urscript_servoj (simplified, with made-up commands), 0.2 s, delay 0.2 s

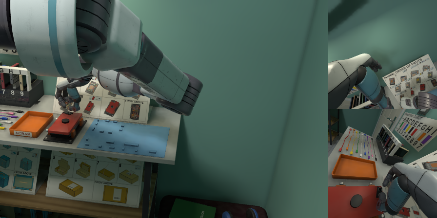R joints 59 31 -67 89 58 -52 -4, 696 2 57, -1 0 -100, 59 81 0, 11, tips 25 36 133, 26 80 135, 9 55 93. L joints 88 23 -55 101 47 -105 58, 726 -4 508, 0 0 -100, -100 0 0, 119, tips 22 14 152, 30 -130 154, 6 -130 154. Torso joints 552. Camera -634 -375 707, 91 -1 -42, 2 -100 7
right: servoj([1.0327, 0.5412, -1.1622, 1.5566, 1.0114, -0.9027, -0.0634])
right: rq_move(232)
right: set_thumb([0.025, 0.036, 0.133])
right: set_index([0.026, 0.080, 0.135])
right: set_middle([0.009, 0.055, 0.093])
left: servoj([1.5425, 0.4003, -0.9649, 1.7625, 0.8241, -1.8311, 1.0123])
left: rq_move(0)
left: set_thumb([0.022, 0.014, 0.152])
left: set_index([0.030, -0.130, 0.154])
left: set_middle([0.006, -0.130, 0.154])
set_torso([0.552])

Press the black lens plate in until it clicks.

right: servoj([0.8470, 0.4647, -0.9937, 1.6995, 0.3869, -1.1801, 0.6959])
right: rq_move(239)
right: set_thumb([0.025, 0.038, 0.134])
right: set_index([0.027, 0.077, 0.135])
left: servoj([1.5433, 0.4004, -0.9649, 1.7626, 0.8239, -1.8316, 1.0122])
